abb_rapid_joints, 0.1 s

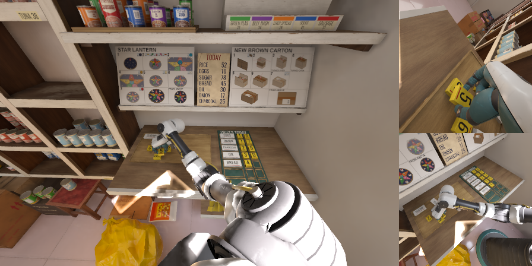R joints 35 16 77 41 -83 -59, 594 -281 61, 16 -9 -98, 57 82 2, 17, tips 15 25 124, 15 69 125, 6 44 64, -10 42 57, -22 41 51. Torso joints 448. Base. Head -45 40. Camera 53 -64 660, 54 -54 -65, -71 -71 0
MoveAbsJ [34.8,15.9,76.6,41.1,-82.9,-58.9], vmax, fine, tool0;
g_MoveTo 16.7;
Set_thumb [15.0,25.2,124.3];
Set_index [14.9,69.4,125.3];
Set_middle [6.5,44.5,63.5];
Set_ring [-10.0,41.5,56.9];
Set_little [-21.5,40.9,51.4];
Set_torso [448.2];
Set_base [0.0,0.0,0.0];
Set_head [-45.0,40.1];

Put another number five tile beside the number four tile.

MoveAbsJ [31.2,24.4,79.8,54.1,-87.7,-66.5], vmax, fine, tool0;
g_MoveTo 1.8;
Set_thumb [16.3,35.6,121.8];
Set_index [16.5,59.2,122.9];
Set_middle [6.5,44.3,63.3];
Set_ring [-10.5,42.0,56.7];
Set_little [-21.4,41.4,50.7];
Set_base [0.1,0.0,0.0];
